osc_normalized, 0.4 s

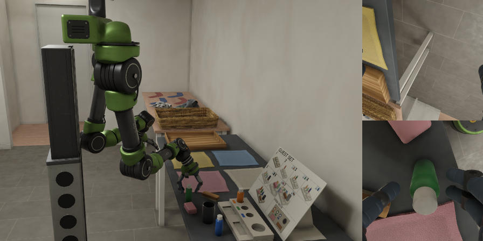R 444 72 865, 0 0 -100, -90 43 0, 51, tips 0 -35 145, 12 34 147, -12 34 147. L 281 428 948, 33 35 -88, -94 6 -33, 126, tips 0 75 145, 12 -74 147, -12 -74 147. Base. Camera -13 -1257 1632, 28 92 -28, 96 -28 3

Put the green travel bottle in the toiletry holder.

[0.000, 0.000, 0.000, 0.000, 0.000, 0.000, 0.34, 0.000, 0.032, 0.000, 0.000, -0.032, 0.000, 0.000, -0.038, 0.000, 0.000, 0.000, 0.000, 0.000, 0.000, 0.000, -1.00, 0.000, 0.000, 0.000, 0.000, 0.000, 0.000, 0.000, 0.000, 0.000, 0.000, 0.000, 0.000]
